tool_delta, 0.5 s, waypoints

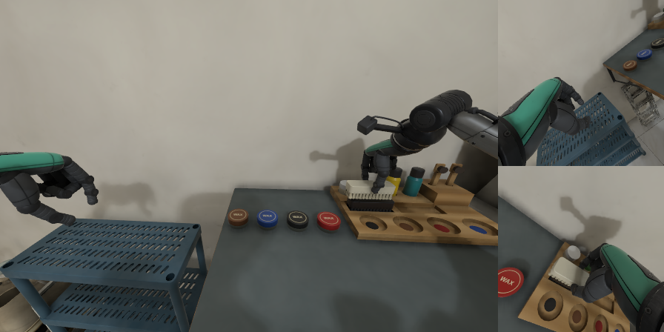R 311 244 425, 0 100 -1, 9 1 100, 19, tips 15 23 124, 16 68 126, 6 45 63, -10 43 56, -22 41 51. L -293 184 260, 17 96 21, -26 25 -93, 14, tips 15 -26 124, 15 -68 125, 6 -43 74, -10 -40 66, -21 -39 60. Base. Head 6 10. Camera 343, -1 40 92, 100 2 0

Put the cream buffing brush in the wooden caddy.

R372500503500499501485t501514497i502486496m500500500r500499500l501500500 L500500500t500500500i500500500m500500500r500500500l500500500
